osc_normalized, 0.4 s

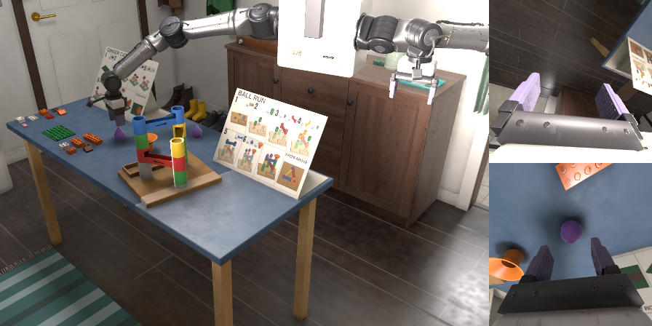R 354 -768 91, 0 0 -100, -44 -90 -1, 64. L 354 405 420, 0 0 -100, 0 -100 0, 94. Base. Camera 1674 603 915, -76 -43 -50, -49 87 -1

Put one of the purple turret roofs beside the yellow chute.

[-0.003, -0.006, -0.202, -0.007, 0.001, 0.006, -0.36, 0.000, 0.000, 0.000, 0.000, 0.000, 0.000, -1.00, 0.000, 0.000, 0.000]
